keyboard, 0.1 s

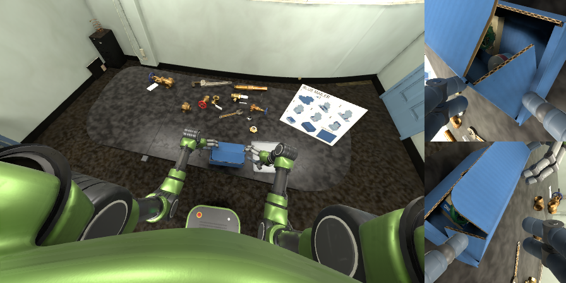R 210 767 357, -68 56 47, -39 -83 41, 54, tips 0 -36 145, 12 35 146, -12 35 147. L 3 820 435, 71 69 16, -70 71 4, 55, tips 0 36 145, 12 -36 147, -12 -35 147. Base. Camera 1696, 0 86 50, 100 0 0

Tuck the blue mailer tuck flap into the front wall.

R> a16 f3 w2 k3 e5 j2 L> f3 w1 k1 q1 j1 x1
